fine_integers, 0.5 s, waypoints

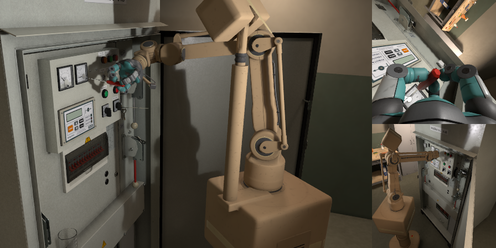R 287 497 671, -49 76 -44, -42 24 87, 21, tips 0 -22 107, 18 10 107, -17 10 107. Camera -918 850 920, 84 -44 -31, -46 -89 3
28658,49674,67141,9840,-23228,-15530,2066,0,-2228,10733,1783,1029,10749,-1673,966,10746

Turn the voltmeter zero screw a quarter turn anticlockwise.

23113,52344,67650,8308,-17304,-20934,575,100,-1129,9849,1095,36,9869,-1653,54,10254
